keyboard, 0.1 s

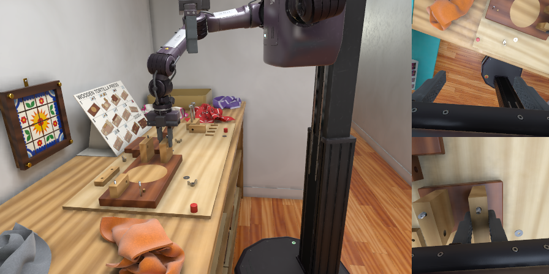R -162 361 1002, 0 100 0, 99 0 -15, 24. L -34 17 703, 0 100 0, -9 0 100, 110. Base. Camera 1279, -1 32 95, 100 4 0

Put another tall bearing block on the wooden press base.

R> z16
